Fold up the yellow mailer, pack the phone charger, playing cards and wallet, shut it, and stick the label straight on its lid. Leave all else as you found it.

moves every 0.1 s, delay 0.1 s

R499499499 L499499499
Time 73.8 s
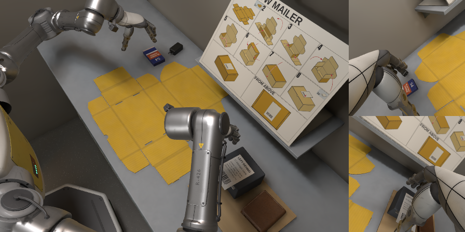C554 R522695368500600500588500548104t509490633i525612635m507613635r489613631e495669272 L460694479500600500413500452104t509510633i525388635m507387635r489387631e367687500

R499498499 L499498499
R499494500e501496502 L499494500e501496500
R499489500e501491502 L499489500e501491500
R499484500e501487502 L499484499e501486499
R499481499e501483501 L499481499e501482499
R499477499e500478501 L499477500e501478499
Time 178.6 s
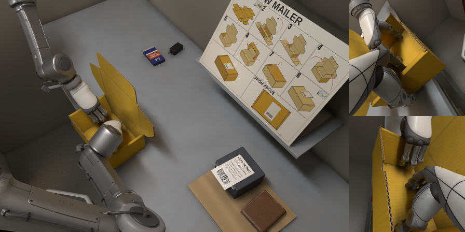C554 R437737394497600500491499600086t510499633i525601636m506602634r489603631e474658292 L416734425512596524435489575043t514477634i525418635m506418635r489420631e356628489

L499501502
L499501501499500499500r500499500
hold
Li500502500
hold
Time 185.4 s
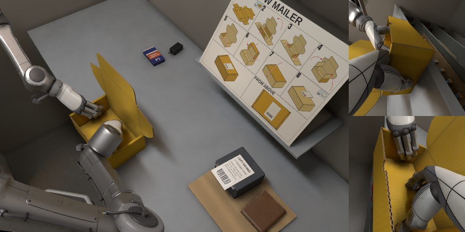C554 R437737394497600500492499600086t510500633i525602636m505603634r489603631e474658292 L414733431551577538435506576005t519445633i525424635m506423635r489422631e324651487

R500485498t498483495i500521493m501519495r500519494 L504506502503501498500t501487494
R500474499t498483494i500518493m501517494r500517494 L505505503503501499500t501487494
R500469500m500510496r500510496 Lt501487494
R502466501 L502505501502500498500t501488495
R505464501t500497498e514470504 L501505501t501488495
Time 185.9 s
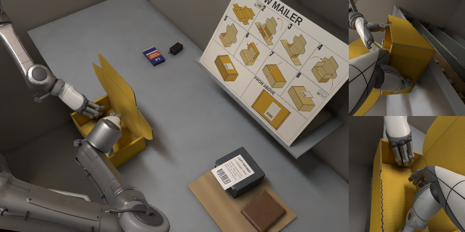C554 R437726393497600500492500600104t508480628i525624628m506624628r488625625e478650291 L416733431551578537436506577005t520444633i525424635m506422635r489421631e325650487

R508463502e514467504 L503505503t501487495
R511465500e512468501 L509505507503501499500t501487494
R513468497e510468497 L516505511t501487494
R518471490t500499500e509464488 L523505516502502499500t501488494
R524475482 L528505520502502498500t501488495
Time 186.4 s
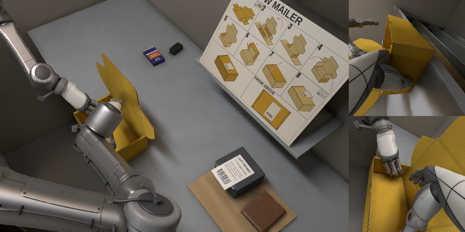C554 R443708393497600500491500600104t508479627i525625627m506625628r488625624e484632289 L420733433552578536437506578005t520444633i525424635m506422635r489421631e328649488

R530484477500501500500 L530505522502502498500t501488495
R533494476 L531505523502503498500t501488495
R538501475500504500500 L531505522502503499500t501488494
R543504474500507500500 L527505519502502499500t501488494
R548505471499509500500 L520504515502501498500t501488494
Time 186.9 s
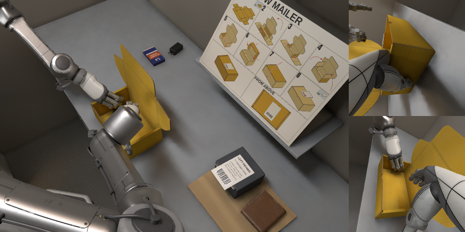C554 R461702380497600500496499600104t507478627i525625627m506625628r489625624e482619273 L436733444553578533442506581005t520444633i525423635m506422635r489421631e334649487

R552506469499511500500 L513505510502501498500t501488495
R555507469500513499500 L507505506t501488495
R558509468500515499500e493491483 L503505503t501488495
R561510467499516499500 Lt501488495
R562509468499517499500 Lt501488494
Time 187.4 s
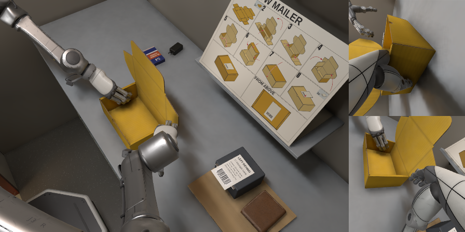C554 R491706364497600501519500598104t507478627i525625627m506625628r489625624e478612262 L441733447554578532443506582005t520444633i525424635m506422635r489421631e335651486

R562510468499518499500 Lt501487494
R562510468500518499500 Lt501488494
R561509469500518498500 Lt501488495
R559509470499518498500 Lt501488495
R555510472499518498500 Lt501488495
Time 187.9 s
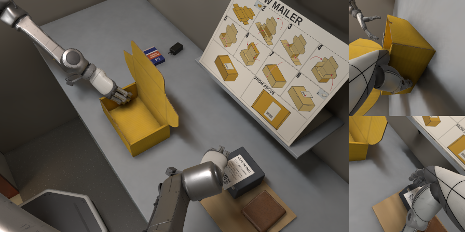C554 R524712346498600501549500587104t507478627i525625627m506625628r489625624e477614260 L441733447554578532443506582005t520444632i525424635m506422635r489421631e335650486

R552509475499517499500 Lt501487494
R547509477499515499500 Lt501487494
R543507480499514498500e506509514 Lt501487494
R536506484499512498500 Lt501488495
R530504487499510499500 Lt501488495
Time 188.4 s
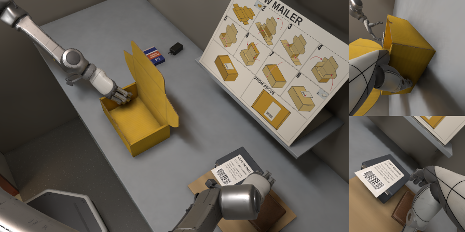C554 R551716333499600501572500569104t507478627i525625627m506625628r489625624e480617266 L441733447554578532443506582005t520444633i525424635m506422635r489421631e335650487

R520504492499507499500 Lt501488494
R513502495499505499500 Lt501487494
R506501498 Lt501487494
Lt501488495
R499500501 Lt501487495
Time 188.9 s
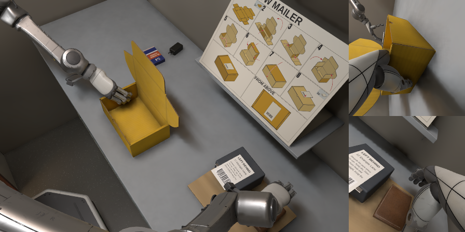C554 R559718329499600500579500562104t507478627i525625627m506625628r489625624e481619269 L441733447554578532443506582005t520444633i525424635m506422635r489421631e335650487

Lt501487494
Lt501487494
Lt501487494
Lt501488494
R498499501 Lt501488494
Lt501488494
Lt501487495
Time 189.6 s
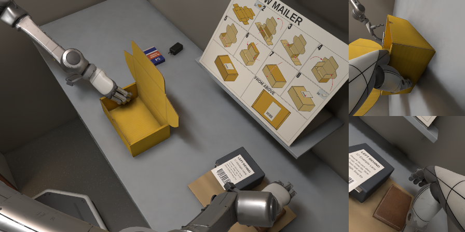C554 R559718329500600500578500562104t507478627i525625627m506625628r489625624e481619268 L441733447554578532443506582005t520444632i525424635m506422635r489421631e335650487

Lt501487495
Lt501487495
R498499501 L500505501t501487494
R497499500 L498505500t501487494 B502500500
R494499497 L496505498t501487494 B505500500
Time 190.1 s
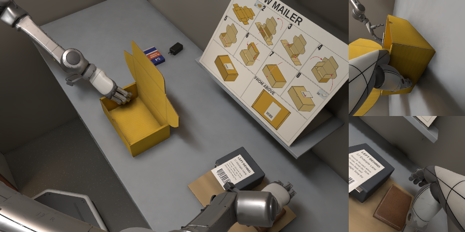C554 R559718329500600500578500562104t507478627i525625627m506625628r489625624e481619268 L441733447554578532443506582005t520444633i525424635m506422635r489421631e335650487

R492499496 L493505496t501488494 B509500500
R490500495 L491505495t501487494e496504498 B511500500
R489500494 L490505494t501487494 B513500500
R488500492 L489505493t501487494 B514500500
R487500492 L488505493t501487494 B514500500
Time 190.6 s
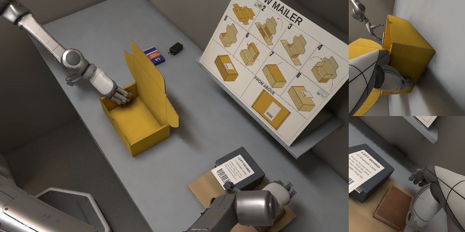C554 R559718329500600500578500562104t507478627i525625627m506625628r489625624e483619265 L441733447554578532443506582005t520444633i525424635m506422635r489421631e339649491

R487500492 L488505493t501487494 B514500500
R488499493 L489505494t501487494 B513500500
R489499495 L490505495t501487494 B512500499
R491499496 L492505496t501487494 B510500499
R494499497 L495505497t501487494 B507500500
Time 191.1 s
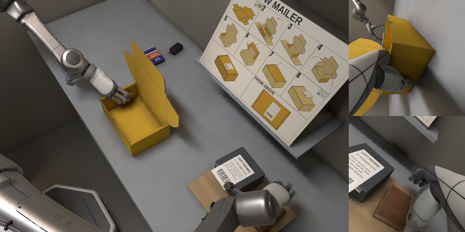C554 R559718329500600500579500562104t507478627i525625627m506625628r489625624e485619263 L441733447554578532443506582005t520444633i525424635m506422635r489421631e342649495

R496500498 Lt501487494
Lt501487494
Lt501487494
L500505501t501487495
Lt501487494
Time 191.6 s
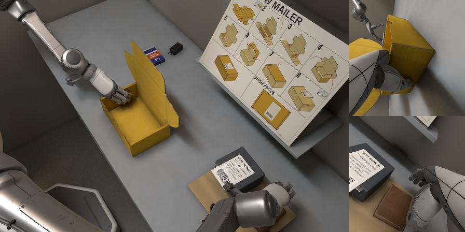C554 R559718329500600500579500562104t507478627i525625627m506625628r489625624e485619262 L441733447554578532443506582005t519444633i525424635m506422635r489421631e342649496

Lt501487494
R499499501 Lt501487494
Lt501487494
Lt501487494
Lt501487494
Lt501487494
L499499500500500500500t501487494
R499498500e501501501 Lt501487494e502500502
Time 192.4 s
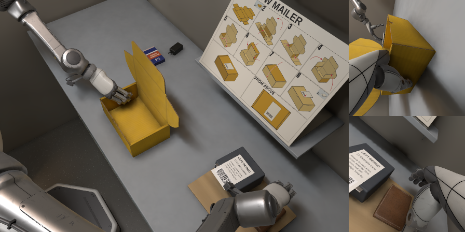C554 R559718329500600500579500562104t507478627i525625627m506625628r489625624e485619263 L441733447554578532443506582005t519444633i525424635m506422635r489421631e342648496

Re501501500 Lt501487495e502503502
Re501503499 Lt501487495e502503504
Re501504500 L499499500t501487494e503503504
Re501505500 Lt501486494i499506499m500505499e503503505
Re501505500 Lt501487494e503503505
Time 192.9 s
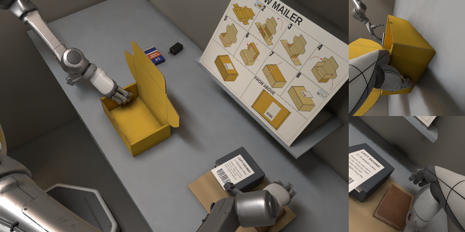C554 R559718329500600500579500562104t507478627i525625627m506625628r489625624e485621261 L441733448553578532443506582005t519444633i525424635m506422635r489421631e344648498

R498499501e500506500 Lt501487494e503504505
Re500506500 Lt501487494e502504505
Re500506500 L499500500t501487494e502504504
R498499500e500505501 Lt501487495e501504502
Re501504502 Lt501486494e500504501
